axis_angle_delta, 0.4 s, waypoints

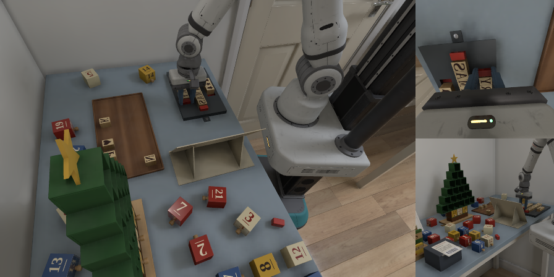R 450 -33 30, 0 0 -100, 96 29 0, 29. Base. Camera 463 564 601, -11 -60 -79, -99 4 11

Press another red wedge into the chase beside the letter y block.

position: -0.1 0.0 -1.0; rotation: 0.79 0.42 0.44 0.2; gripper: 0.0
